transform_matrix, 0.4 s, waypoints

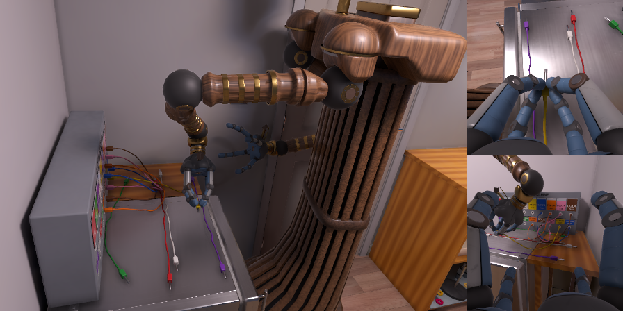R 318 -181 155, 88 45 17, 44 -59 -68, 195, tips 0 -110 179, 109 0 179, 0 109 179, -109 0 179. L 468 159 94, -6 71 -70, 66 55 50, 13, tips 0 15 177, 12 0 177, 3 -18 179, -18 4 178. Base. Camera 485 1170 810, -11 -88 -45, -99 7 10
right matrix: 0.205 0.437 0.876 0.318 -0.670 -0.590 0.451 -0.181 0.714 -0.679 0.171 0.155; gripper: 0.195; thumb: 0.000 -0.110 0.179; index: 0.109 0.000 0.179; middle: 0.000 0.109 0.179; ring: -0.109 0.000 0.179
left matrix: -0.744 0.665 -0.064 0.468 0.434 0.554 0.710 0.159 0.508 0.501 -0.701 0.094; gripper: 0.013; thumb: 0.000 0.015 0.177; index: 0.012 0.000 0.177; middle: 0.003 -0.018 0.179; ring: -0.018 0.004 0.178
base: 0.000 0.000 0.000

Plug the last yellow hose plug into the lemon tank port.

right matrix: 0.205 0.437 0.876 0.318 -0.670 -0.590 0.451 -0.181 0.713 -0.679 0.172 0.155
left matrix: -0.582 0.799 0.152 0.522 0.640 0.335 0.691 0.157 0.502 0.500 -0.706 0.115; gripper: 0.000; thumb: 0.000 0.011 0.176; index: 0.007 0.000 0.173; middle: 0.000 -0.007 0.173; ring: -0.008 0.000 0.173
